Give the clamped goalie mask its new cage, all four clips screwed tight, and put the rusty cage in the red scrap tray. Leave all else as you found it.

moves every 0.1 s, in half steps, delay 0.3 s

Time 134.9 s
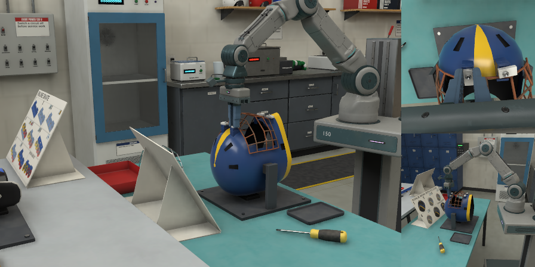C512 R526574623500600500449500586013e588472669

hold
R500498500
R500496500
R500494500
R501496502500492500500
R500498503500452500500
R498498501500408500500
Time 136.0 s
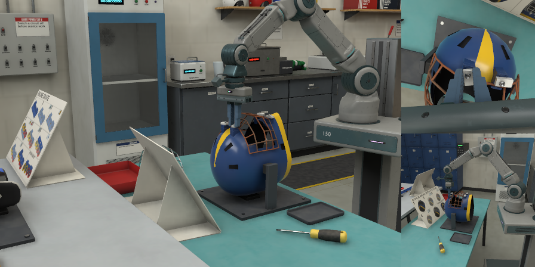C512 R526573623500600500411500546013e586472673

R498498501500384500500
R498500501500392500500
R500500500500430500500
R500500497500474500510
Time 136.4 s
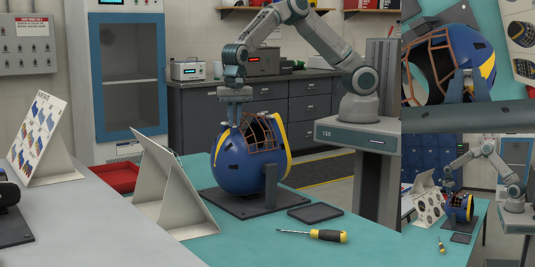C512 R526573623500600500412500453013e582476679

R500502497501496502507
R502500499
R502486499
R503470503500504500528
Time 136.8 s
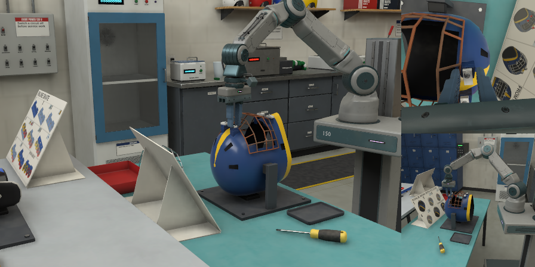C512 R526573622500600500424500435020e580477681

R513454513500512500500
R525448526500528500540
R532460536499564498540
R535478539499598498524
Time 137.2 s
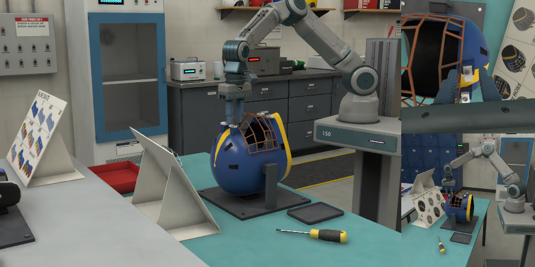C512 R527568623500600501421500438048e583474682

R532492536500612500500e548462499
R531496534500610500500
R531496534498608501500
R530496533498606501500
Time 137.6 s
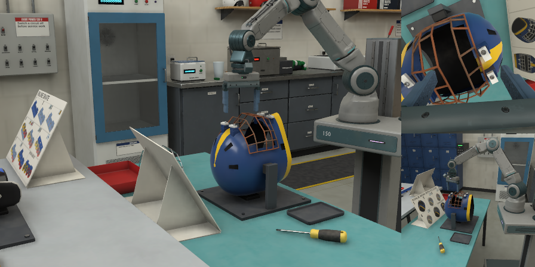C512 R535562632500600500400500506096e594464683

R530496533499606498500
R527498532499598498500
R517498520500562500500
R508498506500524500500
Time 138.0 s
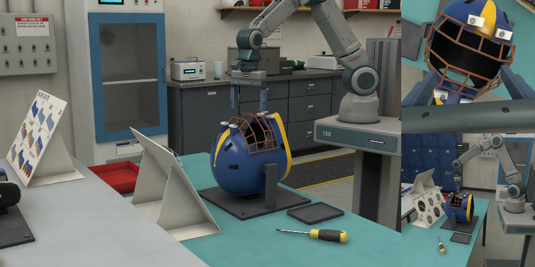C512 R540561638500600500427500568096e604458681

R500500500
hold
hold
hold
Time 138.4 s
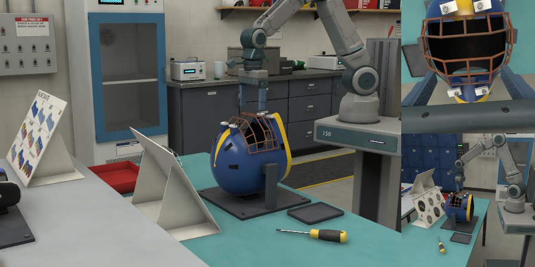C512 R542561640500600500449500586096e607456681

R500518500
R500534500
R499534498
R499524498501500502500
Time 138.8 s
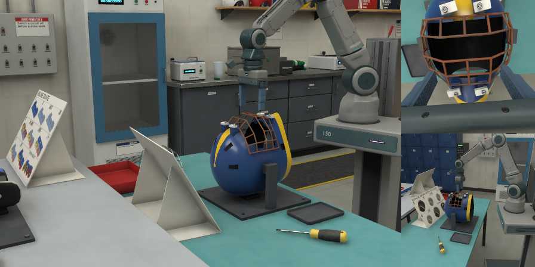C512 R542562641500600500449500586096e606457680

R502518499
R502516499
R500510500
R498504501500500500492
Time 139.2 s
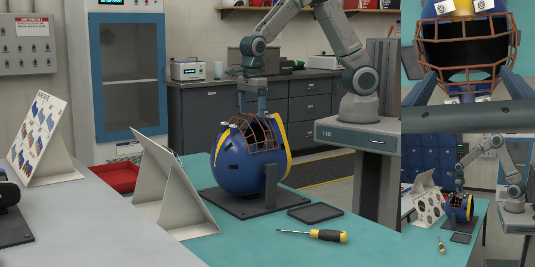C512 R542568640500600500449500586096e604458679

hold
hold
R500500500500500500492
hold
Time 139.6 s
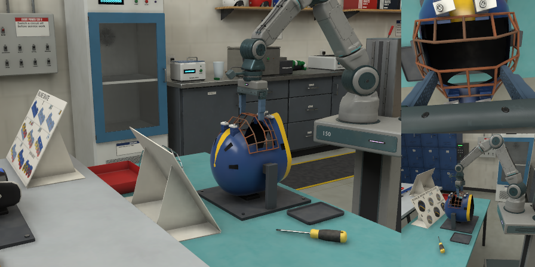C512 R542569640500600500449500586088e603459679

R500500500500500500492
hold
hold
R500498500
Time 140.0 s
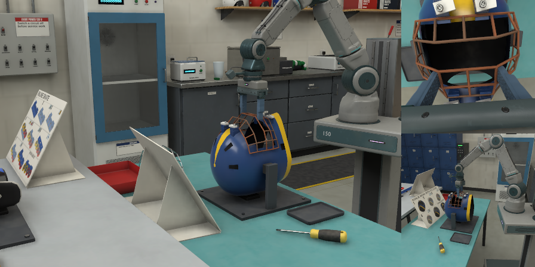C512 R542569640500600500449500586083e603459679

R501488502
R501470502
R500426500
R502384499
R502364499e554474515
R503372500
